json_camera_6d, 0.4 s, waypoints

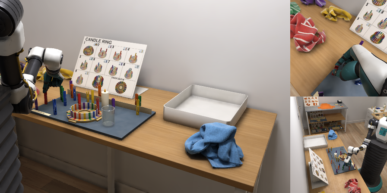R -469 -33 1440, -42 85 30, 12 -28 95, 0, tips 15 35 125, 16 57 126, 6 44 74, -10 40 66, -22 39 60. Base. Camera 586, 3 -93 -36
{"arm": {"position": [-0.469, -0.033, 1.440], "rotation": [-0.898, -0.439, -0.020, 0.116, -0.281, 0.953], "gripper": 0.000, "thumb": [0.015, 0.035, 0.125], "index": [0.016, 0.057, 0.126], "middle": [0.006, 0.044, 0.074], "ring": [-0.010, 0.040, 0.066], "little": [-0.022, 0.039, 0.060]}, "base": [0.000, 0.000, 0.000]}

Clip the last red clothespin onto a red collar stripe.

{"arm": {"position": [-0.467, -0.041, 1.435], "rotation": [-0.898, -0.440, -0.018, 0.120, -0.284, 0.951], "gripper": 0.000, "thumb": [0.017, 0.051, 0.119], "index": [0.019, 0.041, 0.120], "middle": [0.006, 0.044, 0.069], "ring": [-0.010, 0.040, 0.061], "little": [-0.020, 0.039, 0.056]}, "base": [0.000, 0.000, 0.000]}
